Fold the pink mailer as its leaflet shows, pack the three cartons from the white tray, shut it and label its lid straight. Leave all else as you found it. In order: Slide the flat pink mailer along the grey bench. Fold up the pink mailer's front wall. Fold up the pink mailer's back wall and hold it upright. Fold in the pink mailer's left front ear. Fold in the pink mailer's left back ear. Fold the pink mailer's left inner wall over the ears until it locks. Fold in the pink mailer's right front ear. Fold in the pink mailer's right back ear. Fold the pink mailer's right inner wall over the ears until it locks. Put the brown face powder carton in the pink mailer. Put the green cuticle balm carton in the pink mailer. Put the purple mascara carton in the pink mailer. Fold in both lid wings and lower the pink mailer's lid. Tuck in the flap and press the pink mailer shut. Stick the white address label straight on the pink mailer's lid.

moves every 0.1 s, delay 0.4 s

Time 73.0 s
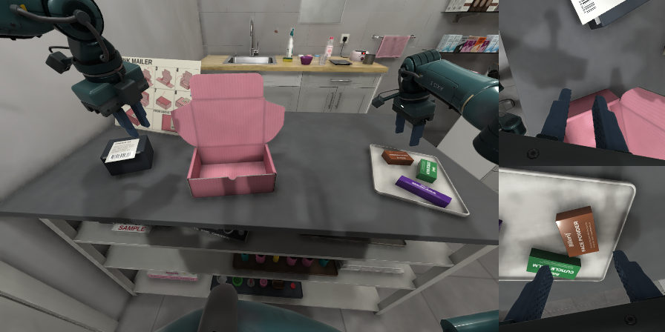C539 R627580378534594497509500600071e598535306 L436555348497597525540478589026e396499271

R504535500500501500500
R505539499
R504533499
R502527499
R500521500
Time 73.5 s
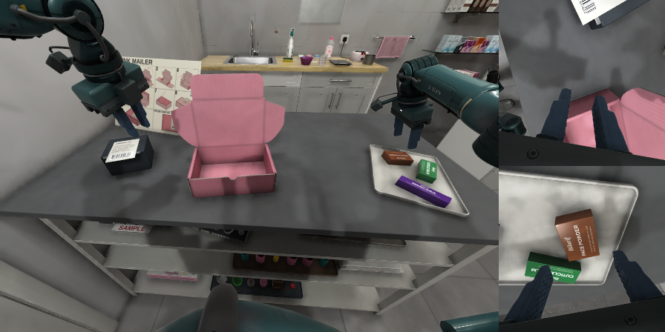C539 R628587378534594497509500600071e599538306 L436555348497597525540478589026e396499271

R500512501
hold
hold
R500499500500500500496
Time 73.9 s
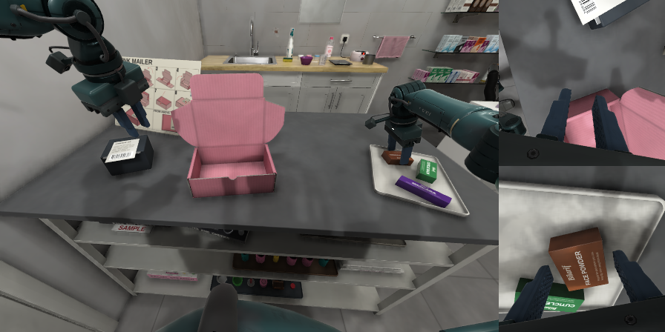C539 R629599378534594496510500600071e599544306 L436555348497597525540478589026e396499271

hold
R500500500500500500496
hold
R500500500500500500496
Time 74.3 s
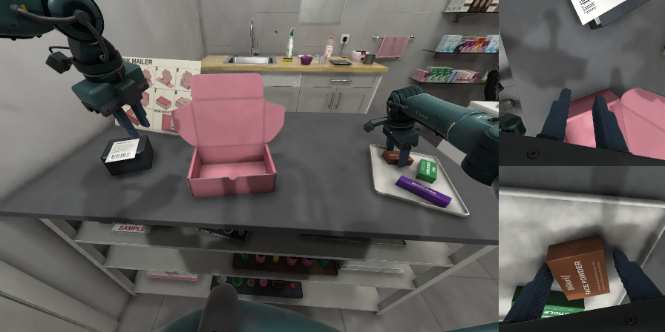C539 R629600378534594496510500600068e599544306 L436555348497597525540478589026e396499271

hold
R500500499500500500496
hold
R500500500500500500496
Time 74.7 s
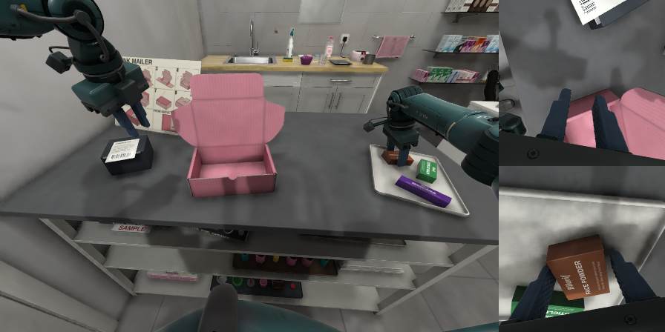C539 R629600378534594496510500600060e599544306 L436555348497597525540478589026e396499271

hold
R500500500500500500496
hold
hold
